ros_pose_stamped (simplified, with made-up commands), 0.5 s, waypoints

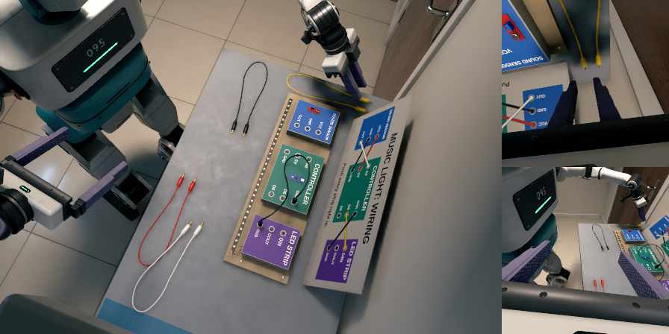R 315 -169 357, -15 86 -49, 99 15 -4, 128. L 601 457 97, 57 13 -81, -24 97 -1, 30. Camera 732 -214 1071, -21 28 -94, 78 63 2
right_pose: {position: {x: 0.3150, y: -0.1694, z: 0.3569}, orientation: {x: -0.569, y: -0.650, z: -0.315, w: 0.394}}
right_gripper: {position: 0.1280}
left_pose: {position: {x: 0.6009, y: 0.4571, z: 0.0972}, orientation: {x: -0.120, y: 0.944, z: 0.032, w: 0.307}}
left_gripper: {position: 0.0304}

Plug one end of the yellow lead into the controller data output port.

right_pose: {position: {x: 0.3150, y: -0.1694, z: 0.3568}, orientation: {x: -0.569, y: -0.650, z: -0.315, w: 0.394}}
left_pose: {position: {x: 0.6074, y: 0.4973, z: 0.0514}, orientation: {x: -0.160, y: 0.936, z: 0.054, w: 0.309}}
